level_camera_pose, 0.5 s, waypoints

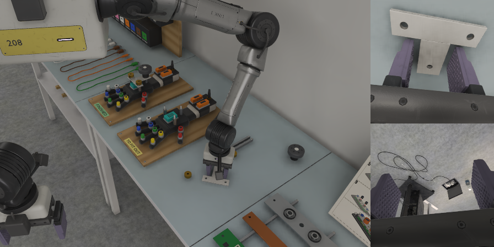R -295 622 386, 0 100 0, 99 0 12, 94. L 105 945 814, 0 100 0, -97 0 25, 46. Base. Camera 958, 0 67 74, 100 1 0
R426656347500600500599500512094 L526736453500600500403500525046 B500500500

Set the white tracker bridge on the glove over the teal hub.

L526736453500600500403500525000
